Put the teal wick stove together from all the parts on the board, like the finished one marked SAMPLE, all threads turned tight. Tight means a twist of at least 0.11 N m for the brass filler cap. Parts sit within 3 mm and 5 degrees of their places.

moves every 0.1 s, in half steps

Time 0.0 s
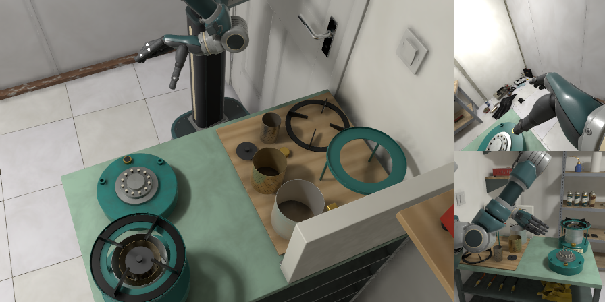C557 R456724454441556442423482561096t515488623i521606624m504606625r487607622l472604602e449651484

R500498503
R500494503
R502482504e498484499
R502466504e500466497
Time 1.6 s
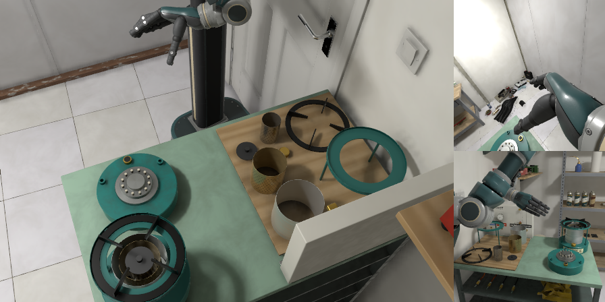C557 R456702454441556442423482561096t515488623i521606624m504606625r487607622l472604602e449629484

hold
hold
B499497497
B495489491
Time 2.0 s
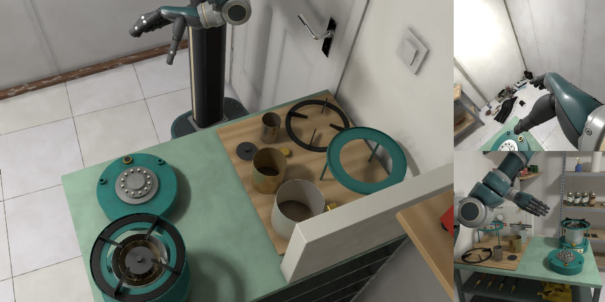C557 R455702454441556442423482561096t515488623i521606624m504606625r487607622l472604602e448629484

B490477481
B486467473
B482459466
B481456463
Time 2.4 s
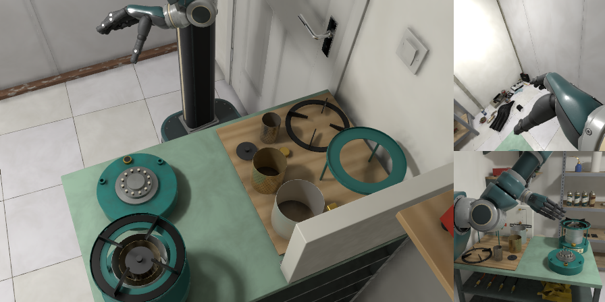C557 R431702456436556447428482567096t515488623i521606624m504606625r487607622l472604602e429629486

B480456464
B483461467
B486468473
B491478481
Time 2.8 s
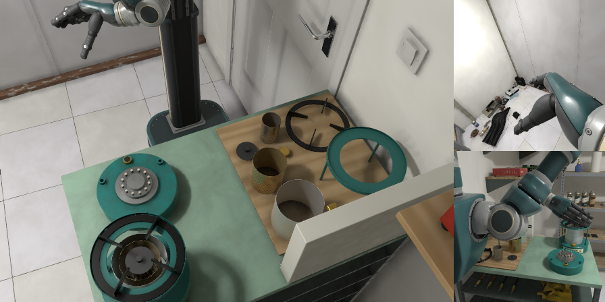C557 R404702460432556453434482573096t515488623i521606624m504606625r487607622l472604602e405628489

B495490491
hold
hold
hold
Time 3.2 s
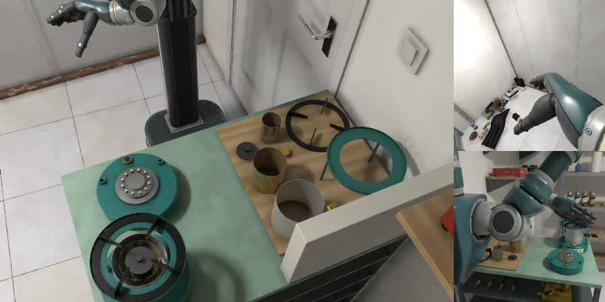C557 R403702460431556453435482574096t515488623i521606624m504606625r487607622l472604602e401628490

hold
hold
hold
hold
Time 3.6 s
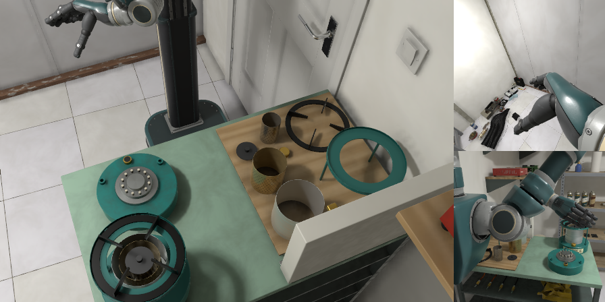C557 R402702460432556453435482574096t515488623i521606624m504606625r487607622l472604602e400629491

hold
hold
hold
hold
Ri501500500r500495501
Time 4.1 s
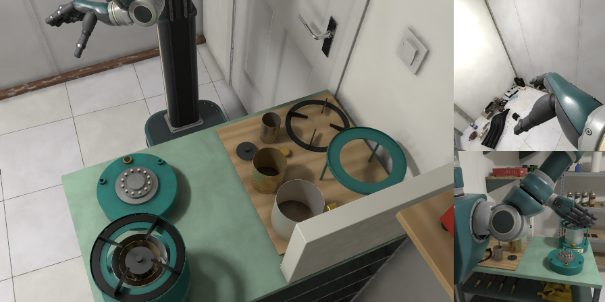C557 R402702460432556453435482574096t515488623i521606624m504606625r487607622l472604602e400628491

Rm501500500r500472499l501485506
Ri502500500m502500500r501440477l505454502
Rr502442452l507437477
Rr505468448l506454454
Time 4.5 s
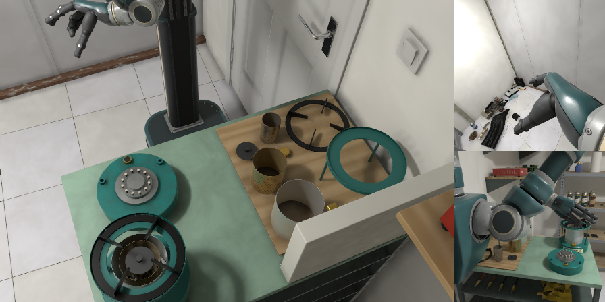C557 R402702460432556453435482574096t515488623i523605624m506606625r488547598l474556603e400628491

Rr502494469l504483458
Rr500500490l501499481
Rr500500498l500502495
Rr500500498l501500498
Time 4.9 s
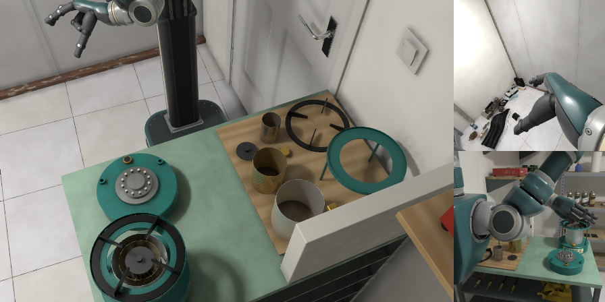C557 R402702460432556453435482574096t515488623i523606624m506606625r490540567l478539562e400628491

R501502506500502497500
R498510509502504491500r500500499l500500498
R497520513504510485500e478508505
R496530517506514477500e472510508
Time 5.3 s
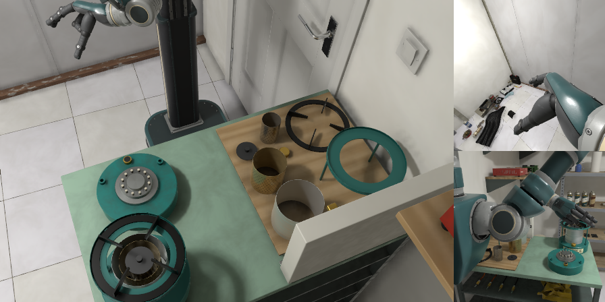C557 R402705462434562458437485576096t515488623i523606624m506606625r490540566l478539559e398629491

R499540523507518469500e463512511
R504548527506522461500e453518513
R512556530508526452500e446526515
R523560529509530445500e438532519
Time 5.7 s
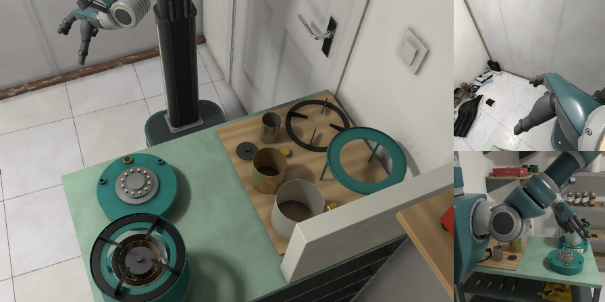C557 R403716467449581471448498585096t515488623i523606624m506606625r490540566l478539559e390632494

R538564529508532437500e434540521
R554562526507536431500e430548523
R572558520507540423500e427556523
R589548511506544417500e424566523
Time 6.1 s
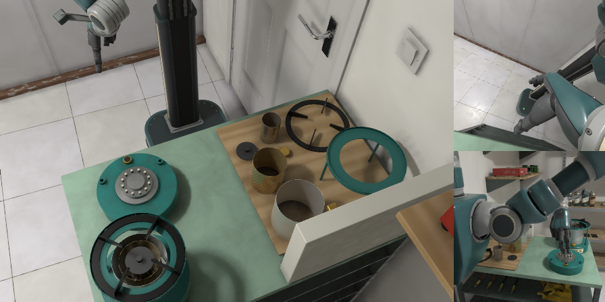C557 R416730472489598484475513596096t515488623i523606624m506606625r490540566l478539559e377641498

R605534498504548413500e425578522
R618516483502552409500e431588521
R623494464502556406500e435598519
R622474445505560406500e443608513
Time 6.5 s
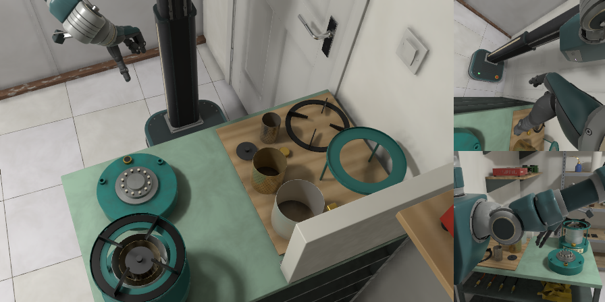C557 R442731466544588480521512597096t515488623i523606624m506606625r490540566l478539559e364657501

R615456423506564407500e450618508
R600444406511568408500e462626502
R584436391515570412500
R568438380522570417500
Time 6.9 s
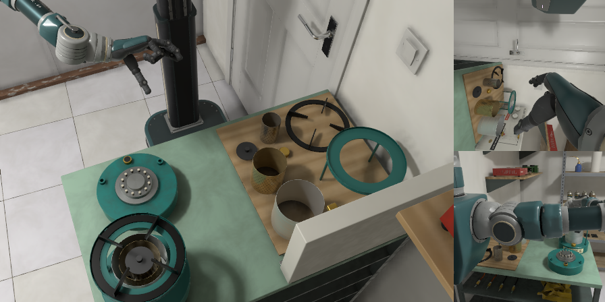C557 R462719446574553458560476576096t515488623i523606624m506606625r490540566l478539559e356681501

R551450371531570424500
R542470369541568431500e523626469
R540494372549562440500e536618462
R548518384557554449500e551610454
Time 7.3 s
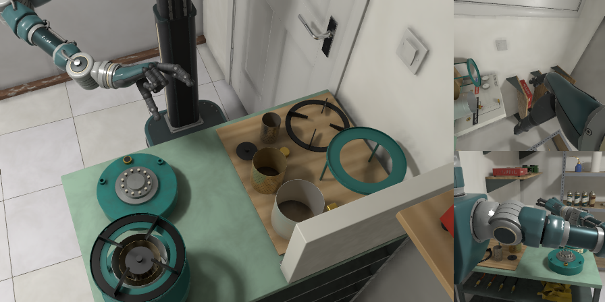C557 R470713419570536438564430531096t515488623i523606624m506606625r490540566l478539559e360707495

R561544403564546460500e563606451
R581562427571534470500e576598448
R604576456573522480500
R626582485574510488500e597574445
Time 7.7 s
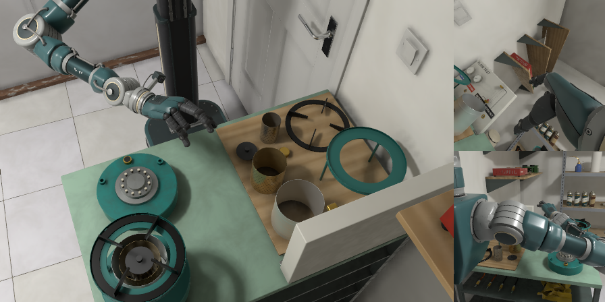C557 R488727405565553446551417478096t515488623i523606624m506606625r490540566l478539559e375726484

R644582517574498498500e605560444
R654574546569488507500e610546445
R651564565557482518500e613530448
R639552570542478527500e611514449
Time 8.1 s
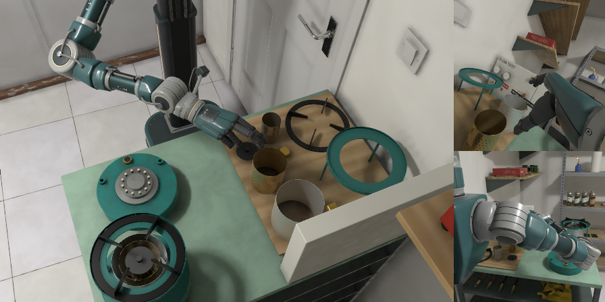C557 R518743415563575481560438449096t515488623i523606624m506606625r490540566l478539559e397736473

R619538566526476534500e608500454
R598528557514474540500e603492460
R579518552505474541500e599484465
R566512549501476540500e591480471
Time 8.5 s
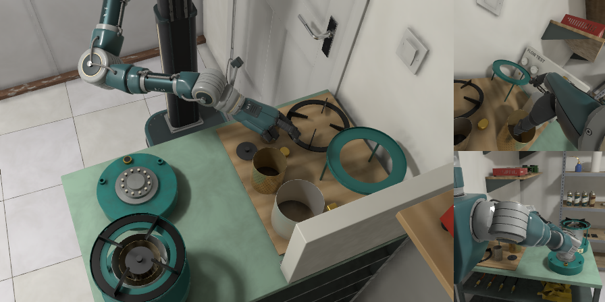C557 R536750427542591499582462457096t515488623i523606624m506606625r490540566l478539559e418735465

R556506548498478537500e584478476
R546502548496478536500e578476481
R539498545496478533500e571476486
R531496541497480529500e563476490
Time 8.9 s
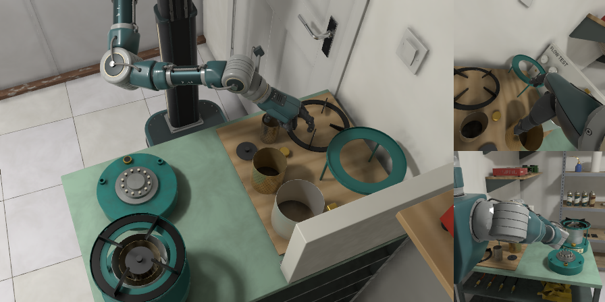C557 R544751436518598502594483471096t515488623i523606624m506606625r490540566l478539559e434731462

R525494539497482526500e556476492
R519492534497484523500e546478494
R514492527498486519500e539482496
R511494522497490513500e530488498
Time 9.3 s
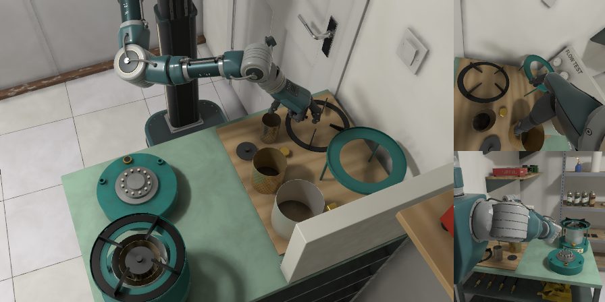C557 R547750442503600501598497482096t515488623i523606624m506606625r490540566l478539559e444726460

R507496516498494509500
R504496511498496506500
hold
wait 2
R502500504
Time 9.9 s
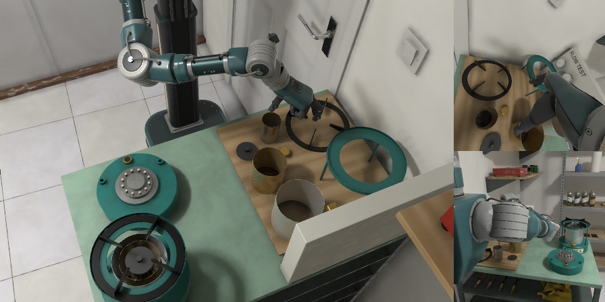C557 R547749443500600500599500484096t515488623i523606624m506606625r490540566l478539559e446725460

hold
R502500507
R504498508
hold
hold
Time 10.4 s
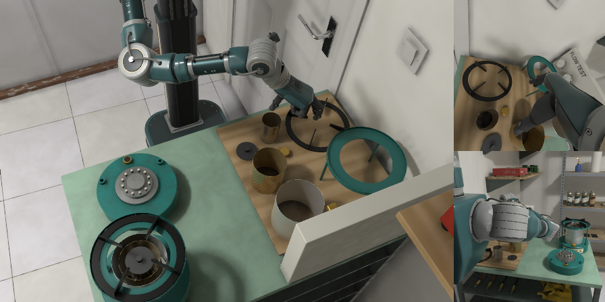C557 R547749444500600500599500484096t515488623i523606624m506606625r490540566l478539559e446725460

R500500503
hold
R500508503t500504501i500493501m500496500
R500528503t500510501i500487501m500490500
R500556503t500511501i500486501m500488500
R500588503t500512500i501488500m500488500
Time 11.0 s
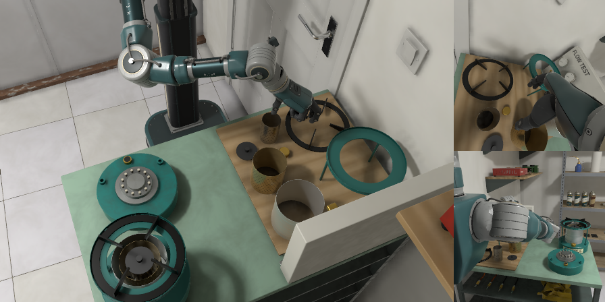C557 R547755444500600500599500484083t515497624i523593626m506597625r490540566l478539559e446728461

R502610501t500512500i501489500m500488500
R500620503t500512500i500489500m500488500
R500608503500500500500t500512500i500496500m500488500
R499582504t500505500i500495500m500495500
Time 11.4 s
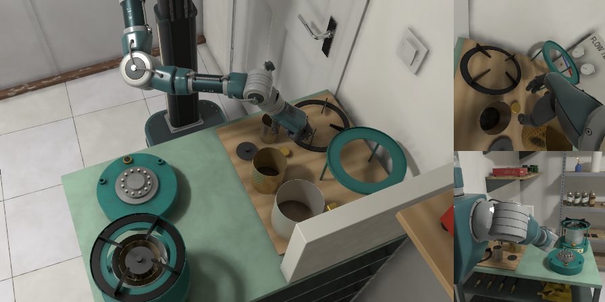C557 R547777444500600500599500484055t515511624i524580626m506582625r490540566l478539559e445738466

R500552503t500503500m500495500
R500524503t499500500i500499500m500499500
Rt500510499i499496499m500494499r500500499l501500499
Rt500502500i500499500m500499500r500500501l501500500
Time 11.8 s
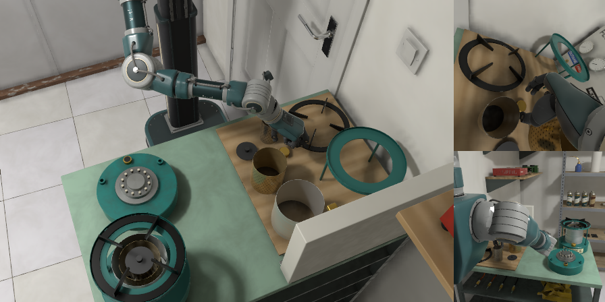C557 R547784444500600500599500484047t515516624i524578625m506577625r490540566l479539559e445740468

hold
Rr500500501
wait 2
R502498501
hold
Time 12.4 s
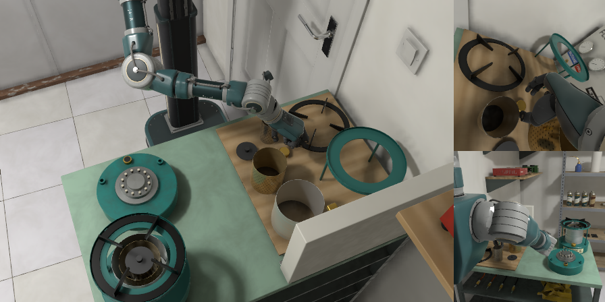C557 R547784443500600500599500484046t515516624i524577626m506577625r490540566l479539559e445740468

hold
R500498503
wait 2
R498514499
R498532493
R498542493501500498500
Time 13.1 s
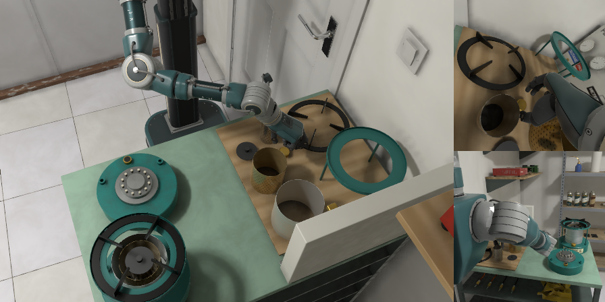C557 R547787442500600500599500484046t515516624i524577626m506577625r490540566l479539559e445741469

R501536496
R500532500
R500528503
R500518503
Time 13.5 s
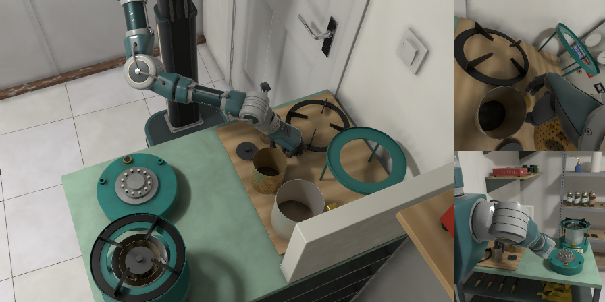C557 R547794441500600501599500484046t515516624i524577626m506577625r490540566l479539559e445743471

R500508503
hold
Rt500502500i500498500m500498500
Rt500505500i500494500m500495500
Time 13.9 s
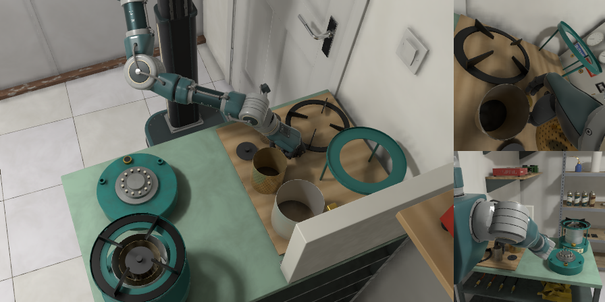C557 R547795441501600501599500484045t515516624i524577626m506577625r490540566l479539559e445744471

Rt500505500
Rt500505500i500494500m501495500
Rt500504500i500494500m501495500
Rt500504500i500494500m500495500
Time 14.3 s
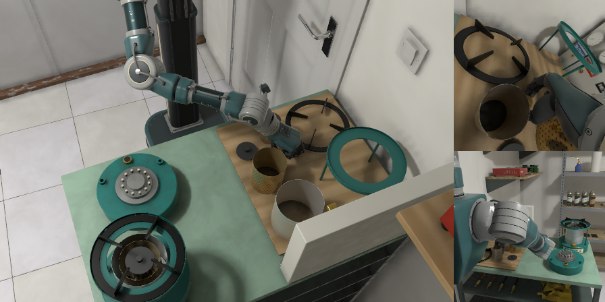C557 R547795441501600501599500484032t515522624i524569626m507570625r490540566l479539559e445744471

Rt500504500i500494500m500495500
Rt500505500i500494500m500495500
Rt500502499i500498499m500499499
Rt501509498i499496498m500497498r500500498l500500499
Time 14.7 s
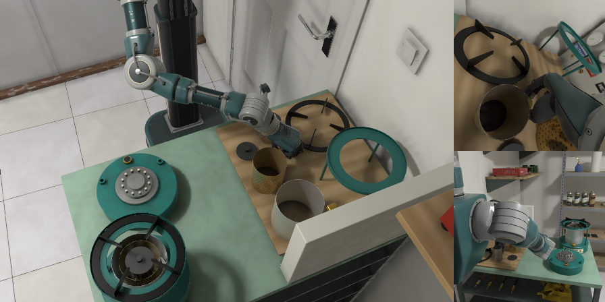C557 R547795441501600501599500484028t515523625i524565626m507566626r490540566l479539559e445744471

Rt501516496i498493498m499494498r500500497l500500497
Rt502519495i498491497m499492497r500500497
Rr500500497l501500497
Ri499490497m500491497r500500497
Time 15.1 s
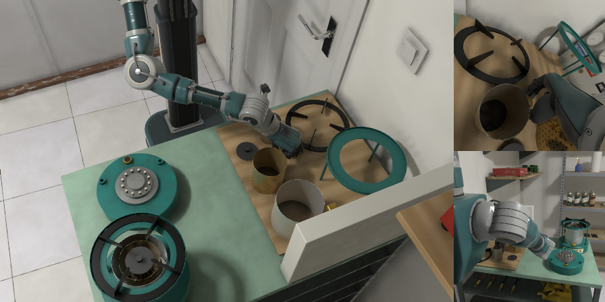C557 R547795441501600501599500484025t515525624i523565625m506566625r490540563l479539556e445744471

Rr500500497l501501498
Rr500500497l500500498
hold
Rm500492497r500501497l500500498
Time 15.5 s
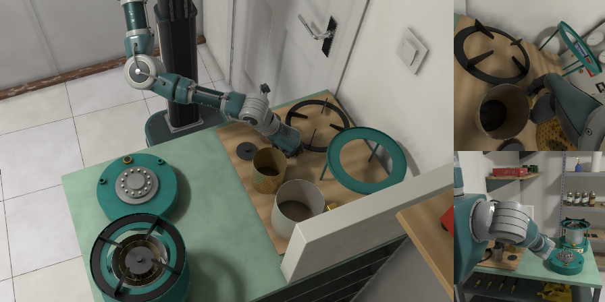C557 R547795441501600501599500484025t515525624i524564625m506566625r491540559l479539554e445744471

R500488503
R502466501
R502438501499496502500r499501499l500501499
R499414502500484500500e497460472
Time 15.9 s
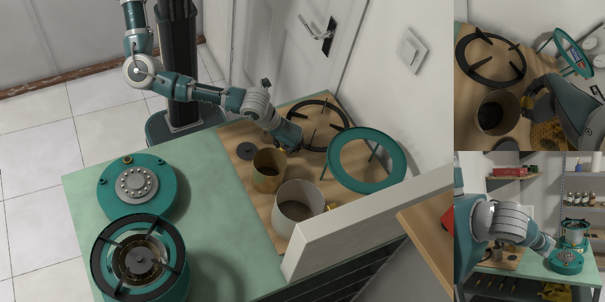C557 R547787441500600500599500486025t515525624i524564625m506566625r490541557l479540552e445742469

R489402501500470500500
R470400496500456500500r500501499l500501499
R447410495500446500500
R419426488500440500500
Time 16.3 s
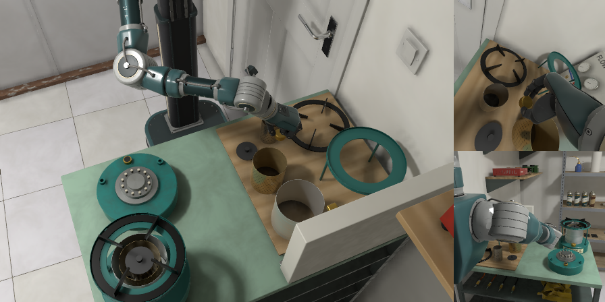C557 R539768440500600500598500518025t515525624i524564625m507566625r490542556l478541551e441732463

R398446486502438501500
R385464486502442501500
R381476485502446501500
R378482485502446501500
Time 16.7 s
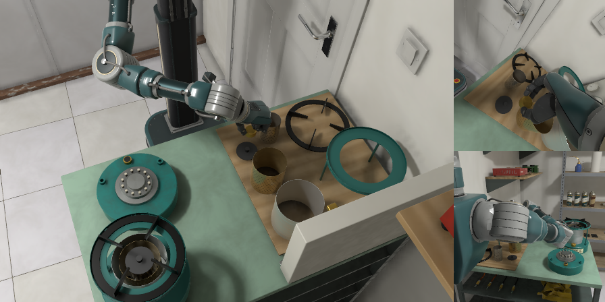C557 R516761437500600500584500554025t515525624i524564625m507566625r490542556l478541551e430728460

R379482484502446501500
R379480484502446501500
R379482484502448501500e453472495
R379482484502448501500e454470496
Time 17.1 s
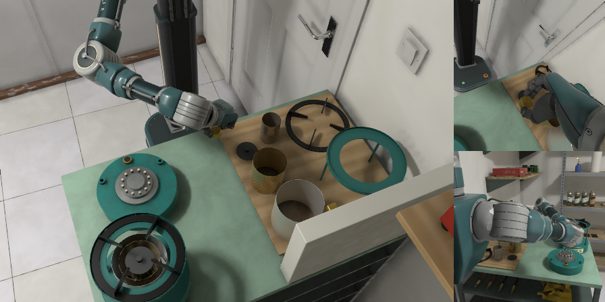C557 R491757433500600500559500581025t515525624i524564625m507566625r490542556l478541551e419724460

R378482485502448501500e451456493
R378482485502446501500e447436492
R377482482500446503500e447422492
R377480482500448503500e448418497
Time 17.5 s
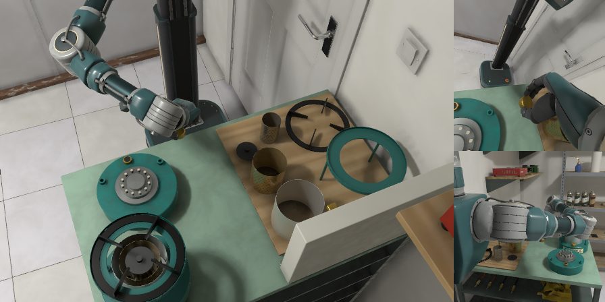C557 R467754429500600500525500597025t515525624i524564625m507566625r490542556l478541551e407712459

R379482484502448501500e452418502
R376484484502446501500e455424507
R381498485502442501500e464432509
R392524487500436503500e475450508
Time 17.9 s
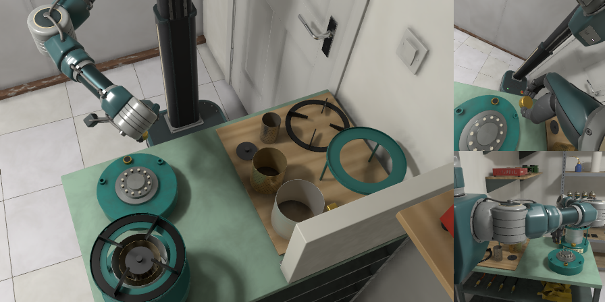C557 R443753425500600500487500599025t515525624i524564625m507566625r490542556l478541551e398697460

R414554489500434503500e489472504
R445576494500438503500e503500500
R473584498502452501500e511522496
R490578502502474501500e514532496
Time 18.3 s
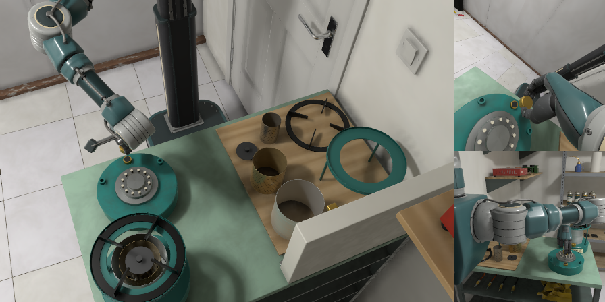C557 R432768424499600500451499587025t515525624i524564625m507566625r490542556l478541551e397695460

R496566502e518528494
R500552503
R502540504497500500500
R502522504
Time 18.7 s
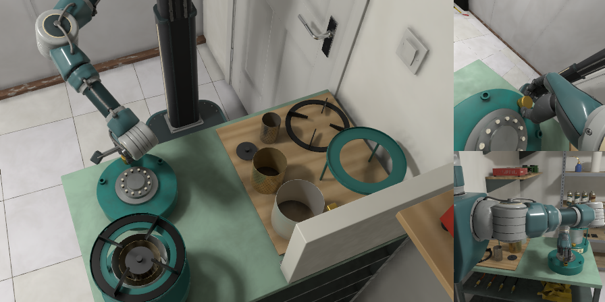C557 R432778424499600500450499586025t515525624i524564625m507566625r490542556l478541551e400700459

R500504503
hold
hold
R498508509
R495518512
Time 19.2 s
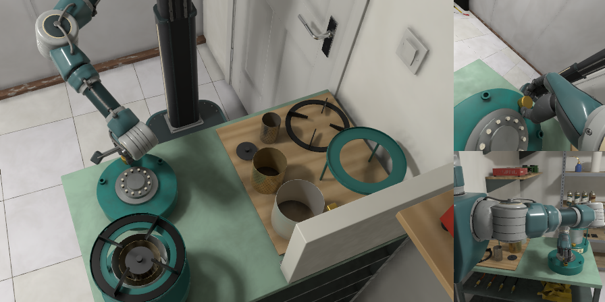C557 R432779424499600500450500586025t515525624i524564625m507566625r490542556l478541551e399701459

R495524512
R499518507500502500500
R502510504500520500500
R502502504500544500500
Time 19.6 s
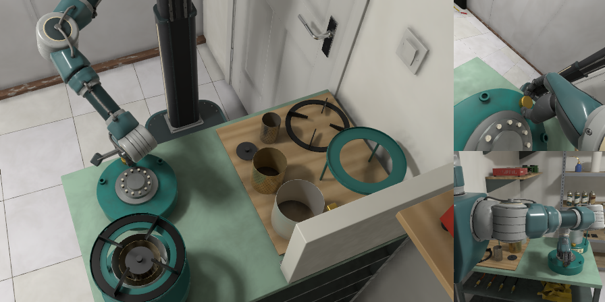C557 R431783425499600500454500589025t515525624i524564625m507566625r490542556l478541551e399703460

R502500504500574500500
R502500504500594500500e474512512
R502500504500606500500
R502500504500608500500e449502528
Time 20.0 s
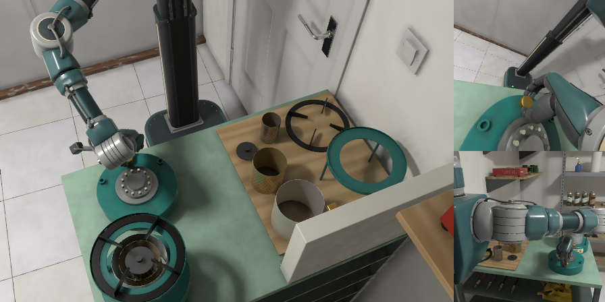C557 R431783425499600501512499599025t515525624i524564625m507566625r490542556l478541551e394705463

R502500504500608500500
R502500504499608502500
R503500503499608502500
R503500503498608499500e426486558
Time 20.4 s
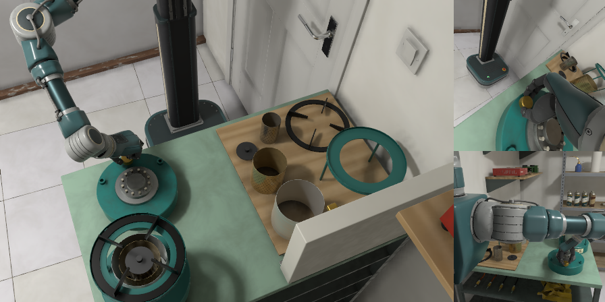C557 R432783425499600502578500563025t515525624i524564625m507566625r490542556l478541551e380704471

R502500501498608499500
R502500501497608500500
R500500503499600502500
R500500503500592500500
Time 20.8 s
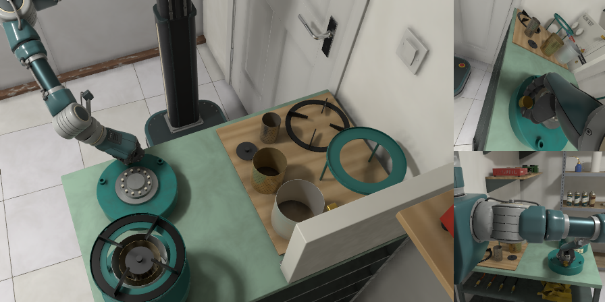C557 R432783425500600501600500494025t515525624i524564625m507566625r490542556l478541551e367700484

R500502503500580500500
R500500503499568502500
R500500503499558502500
R500500503499554502500
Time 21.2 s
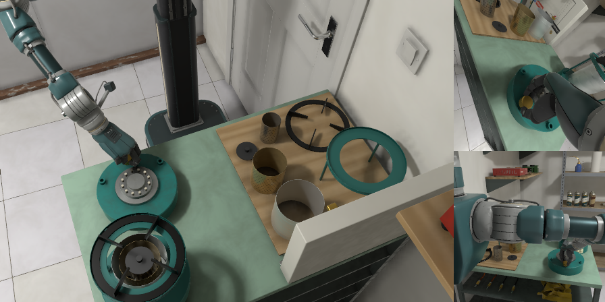C557 R432783425501600501585500447025t515525624i524564625m507566625r490542556l478541551e362698490

R500500503500552500500
R500500503500552500500
R500500503500552500500
R500500503499552502500
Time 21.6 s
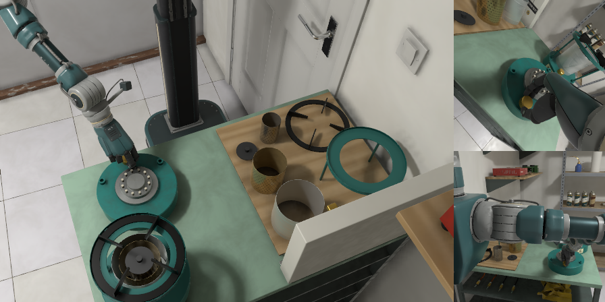C557 R432783425502600501561500421025t515525624i524564625m507566625r490542556l478541551e361697492

R500500503499556502500
R500500503499570502500
R500500500500582500500e521512471
R500500500500594500500
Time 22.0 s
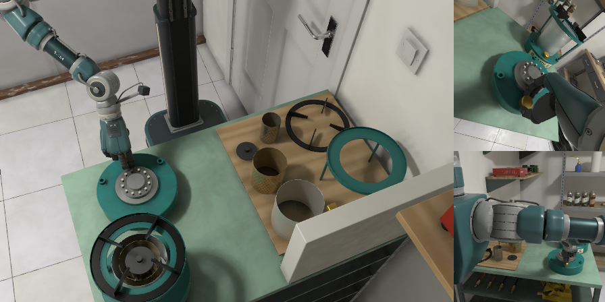C557 R432783425502600500519500402025t515525624i524564625m507566625r490542556l478541551e362699489

R500500500499602502500
R499500502499608502500
R499500502500608503500e563528435
R499500502502610501500
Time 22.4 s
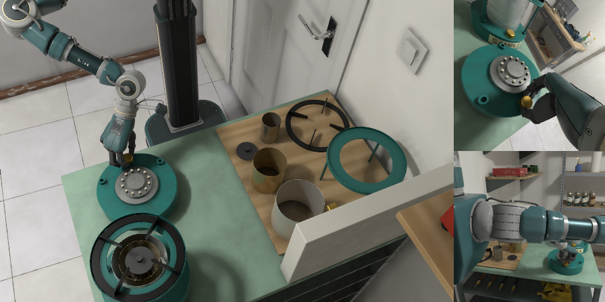C557 R432783425502600499449500414025t515525624i524564625m507566625r490542556l478541551e373705478

R500498503502608501500
R500500503502594501500e561524457
R500500503502572501500t501516496i499493498r500501499
R502498504502544501500t501507499i499497499m500497499
